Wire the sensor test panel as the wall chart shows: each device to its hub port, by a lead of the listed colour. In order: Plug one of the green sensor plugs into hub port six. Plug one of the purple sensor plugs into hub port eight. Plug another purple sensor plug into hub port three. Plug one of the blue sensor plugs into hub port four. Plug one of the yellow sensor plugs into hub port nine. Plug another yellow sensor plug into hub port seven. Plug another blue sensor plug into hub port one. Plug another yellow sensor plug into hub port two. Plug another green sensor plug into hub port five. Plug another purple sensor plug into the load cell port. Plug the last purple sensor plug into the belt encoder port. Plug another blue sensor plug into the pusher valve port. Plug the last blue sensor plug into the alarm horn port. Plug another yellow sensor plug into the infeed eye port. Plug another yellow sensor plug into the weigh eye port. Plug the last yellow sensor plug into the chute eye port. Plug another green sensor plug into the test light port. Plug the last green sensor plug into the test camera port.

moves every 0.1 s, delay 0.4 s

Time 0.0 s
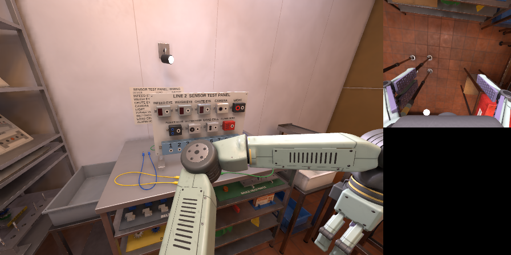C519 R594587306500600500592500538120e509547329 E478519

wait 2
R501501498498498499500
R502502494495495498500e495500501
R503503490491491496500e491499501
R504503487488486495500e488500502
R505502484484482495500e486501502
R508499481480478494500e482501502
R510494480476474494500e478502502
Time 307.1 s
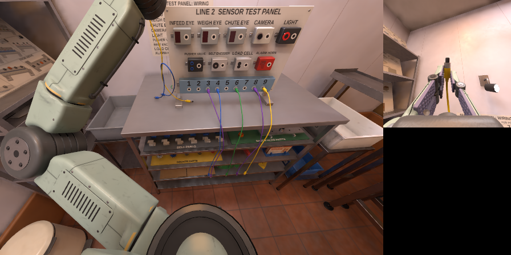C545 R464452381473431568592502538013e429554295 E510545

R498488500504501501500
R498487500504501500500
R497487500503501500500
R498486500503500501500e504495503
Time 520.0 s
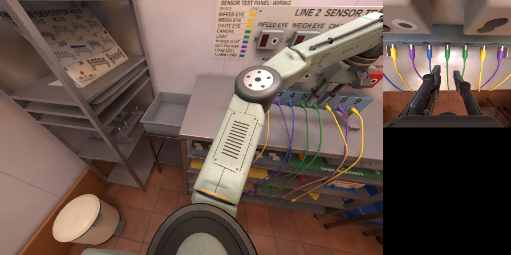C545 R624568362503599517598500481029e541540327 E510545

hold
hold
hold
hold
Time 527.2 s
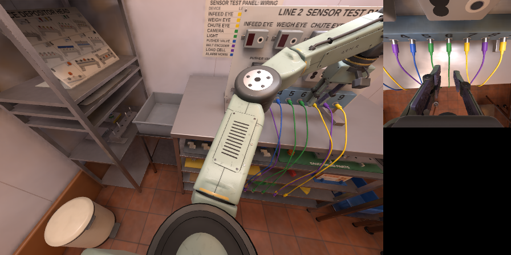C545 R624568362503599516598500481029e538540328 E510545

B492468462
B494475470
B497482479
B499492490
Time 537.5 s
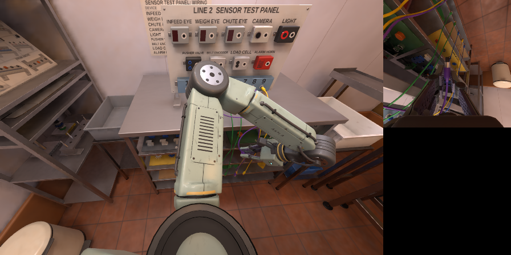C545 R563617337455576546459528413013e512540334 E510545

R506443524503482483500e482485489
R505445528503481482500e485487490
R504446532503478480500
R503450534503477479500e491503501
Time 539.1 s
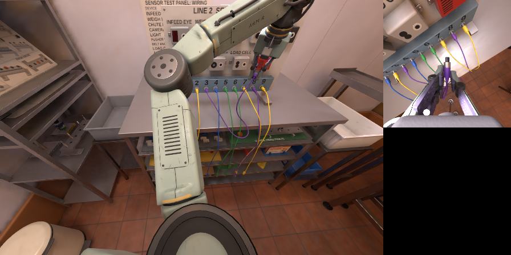C545 R566551385505595531589510456013e490532329 E510545

R501497504496484488500
R502494503497490492500
R502495502498496496500
R501497501499498498500
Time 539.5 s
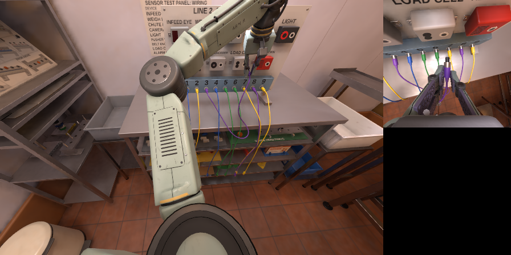C545 R564552393519594529598482495013e485536331 E510545

hold
R500499500
hold
hold
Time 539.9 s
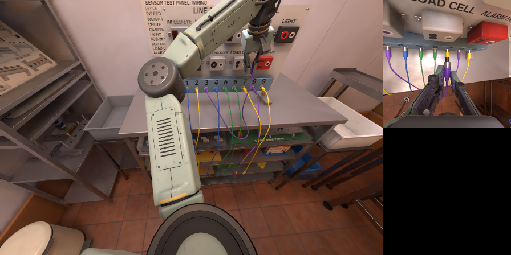C545 R564550394523593528596474505013e485537331 E510545

hold
R501500506
R501500512499499500500
R501501519
R501501523
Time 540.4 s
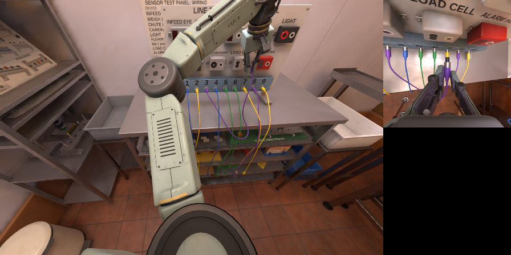C545 R564550394523593529596474505013e485537331 E510545

R501501521
R500500515
R499499509
R500499506
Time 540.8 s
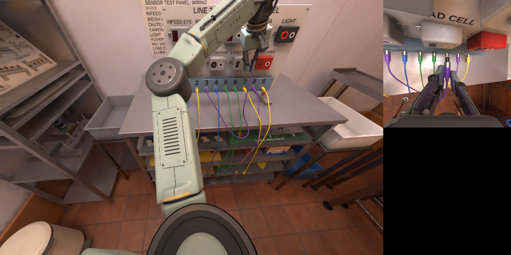C545 R565550401523593527596474507013e491537332 E510545

R500500506
hold
R499500506
hold
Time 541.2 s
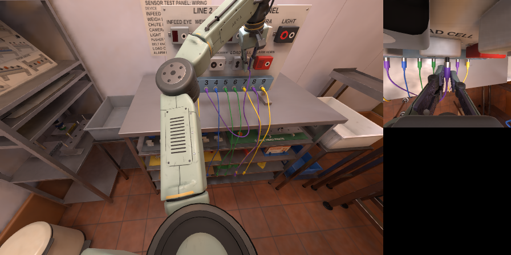C545 R565550405523594526596474506013e495538333 E510545

hold
R499500507
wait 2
R500500502
R500500496
R500500489e486497497
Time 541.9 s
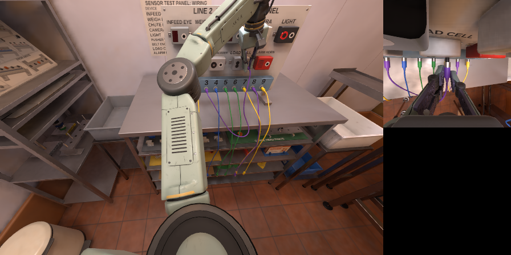C545 R565550405523594526596474506013e496538333 E510545

R500499484e486496496
R500498485
R501499488499500500500
R500500492
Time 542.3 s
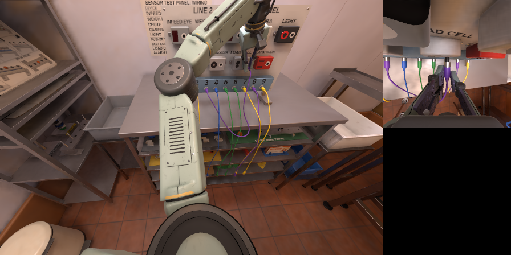C545 R565550404523593528596474507013e494538333 E510545

R500500495
R500500498
hold
hold
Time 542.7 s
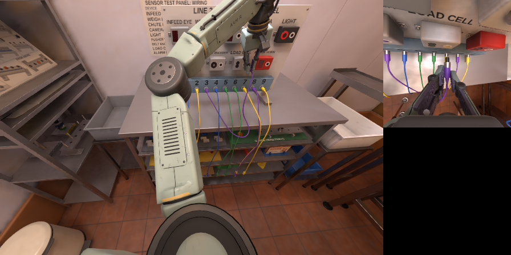C545 R565550398523593528596474507013e489537331 E510545

R500500509
R499500517501501500500
R499500517
R499500512
R500499509501500500500
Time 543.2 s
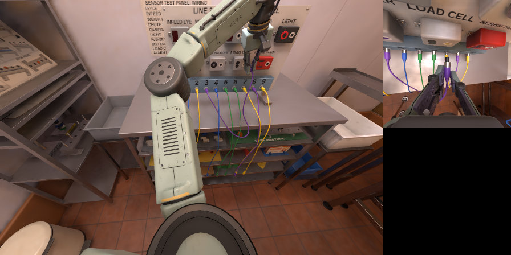C545 R565550397523593528596474507013e489537332 E510545

R500500508
R500500505
hold
hold
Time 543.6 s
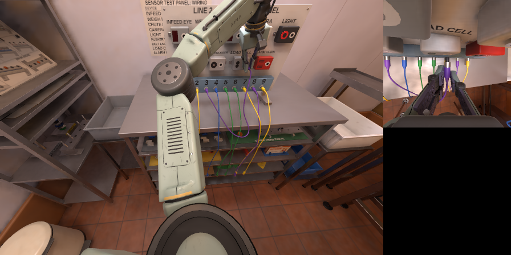C545 R565550403523593528596474506013e493537332 E510545

R500500504
R500500508
R500500510
R500500511
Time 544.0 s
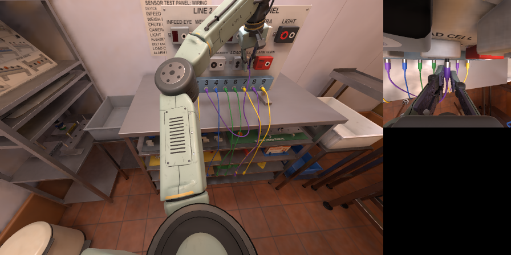C545 R564550405523593528596474506013e494537333 E510545

R500500510
hold
hold
R500500502
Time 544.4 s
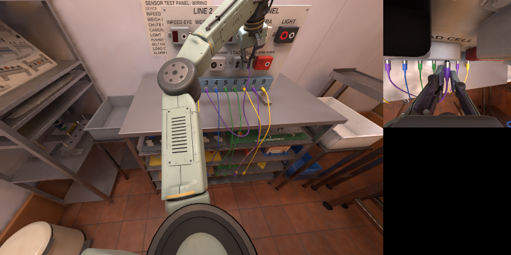C545 R564550407523594527597475506013e497538334 E510545

R501500498
R501500497
hold
hold
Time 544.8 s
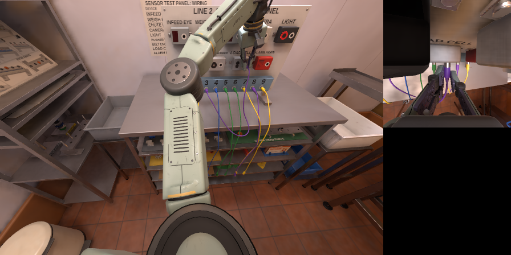C545 R564550408523594527597475506013e497538334 E510545

R500499499
R500499500500500500515
hold
hold
R500500500
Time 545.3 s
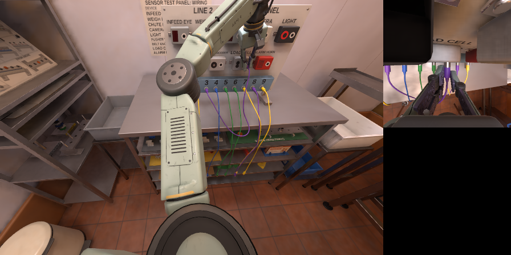C545 R564550407523593529596474506013e495538333 E510545

hold
hold
R500499499
R498490492e497492496
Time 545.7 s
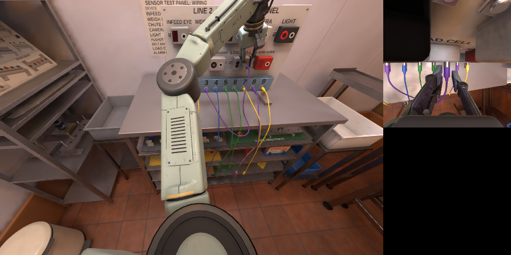C545 R564550407523593529596474506025e495538333 E510545

R495480484e493487492
R494474473e488485490
R495476468e485487490
R497485477
hold
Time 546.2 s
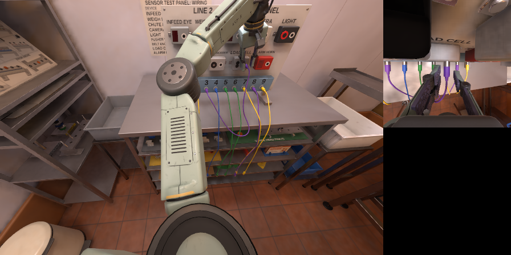C545 R564547405523593529596474506028e494535331 E510545

hold
hold
R501501490502505502512
R502502480506511505500
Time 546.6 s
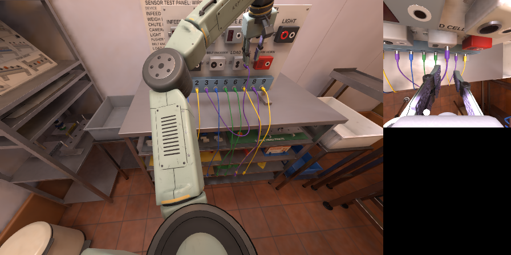C545 R562539395523593530596474506028e489531329 E510545

R503506467511518509500e477509499
R505509460514523512500e476511499
R506512458516526514500e478507497
R507515459515527515500e482502495
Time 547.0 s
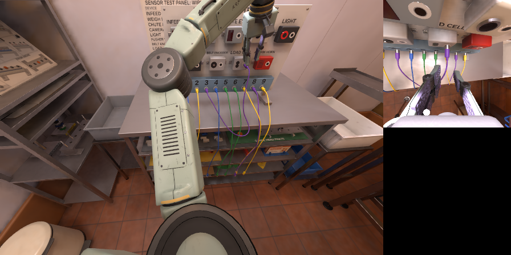C545 R562539394523593529597475503030e489531329 E510545

R509519462514526516500
R511522465514526517500
R512525468514525518500
R512527471513525519500
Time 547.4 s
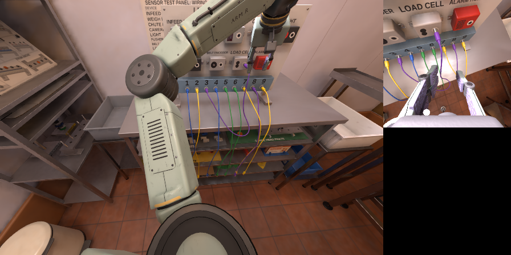C545 R564544377519588543594496466040e477535327 E510545

R512529475512524519500e506506506
R513532477512524520500e511511510
R515535479512523521500
R515536482512522521500
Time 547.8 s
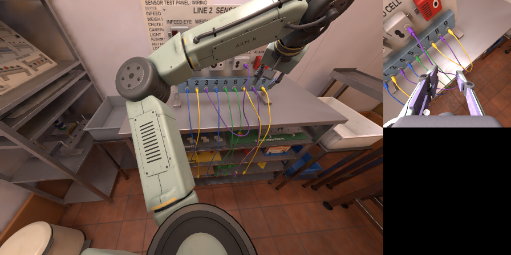C545 R568552364516583553576524440040e475535326 E510545

R516539484511522522500
R516543487511522523500e525510512
R517544490511521523500e529512513
R517547491511521524500e531506509
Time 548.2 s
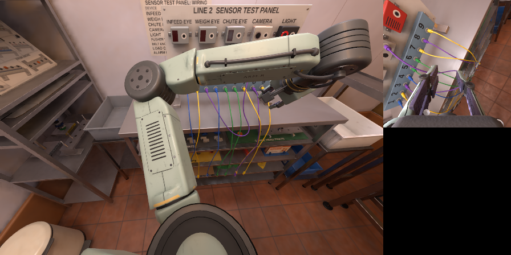C545 R575566353512576564537557426040e481537330 E510545

R517548493510519524500e534499505
R518552495510519524500e538511509
R518556498510518525500e541522512
R517559500510518526500
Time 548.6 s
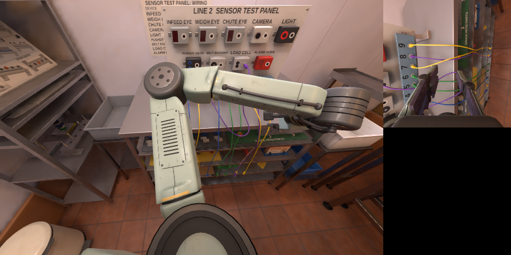C545 R581582349510569572498572431040e489540333 E510545

R517561502510517526500
R516561503509515525500
R514563503508513524500e549524499
R511563504507512522500e545528497
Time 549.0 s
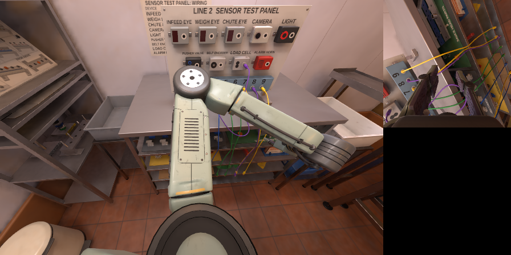C545 R589607347507559580450572452040e509546337 E510545

R509561504507510520500e541532496
R507563504506509520500e539538494
R505564503506507519500e537541492
R503565501506506518500e535546489
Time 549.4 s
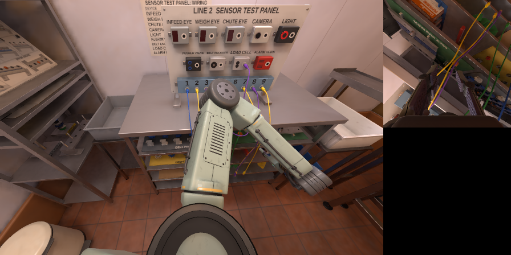C545 R594629348505551586422555472040e525553337 E510545

R500564499505505515500
R496565497504503514500e527549484
R493564494504502512500e524551481
R490563491504501511500e521553478
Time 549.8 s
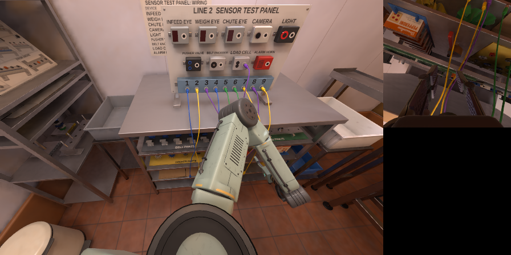C545 R598655350503543590406532488040e542568335 E510545

R486561488504500508500e510557479
R484560485504499506500e499562479
R482556482503498505500
R482550481502497504500
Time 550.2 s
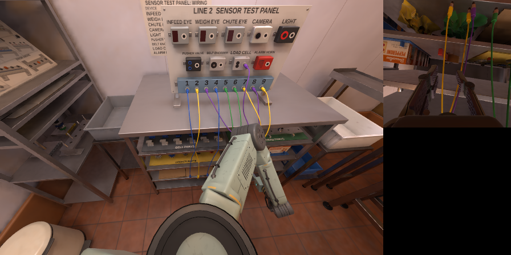C545 R597681348499536593401512495040e554589328 E510545

R486535485502498502500
R489524489
R494512494500499500500
R497506497
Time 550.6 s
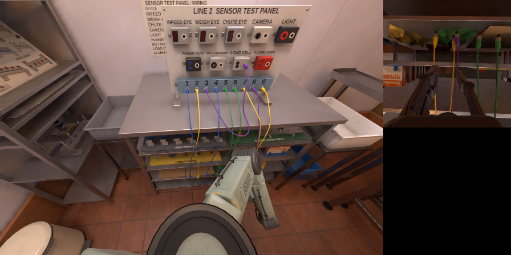C545 R590706343495530595400502494040e556613319 E510545

hold
R500501500
hold
hold
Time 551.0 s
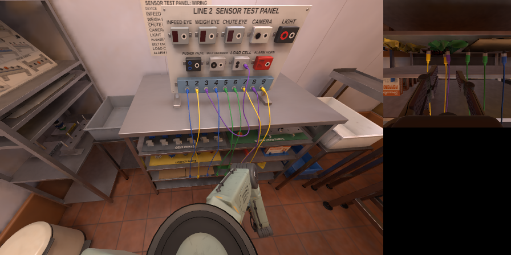C545 R586717338492528596400500492040e555624312 E510545

hold
R499502505500500498483
R498505511501500497500e490505504
R496510520501500495500e481512506
R495513525501500494500e474515507
R495512528501500495500e474514506
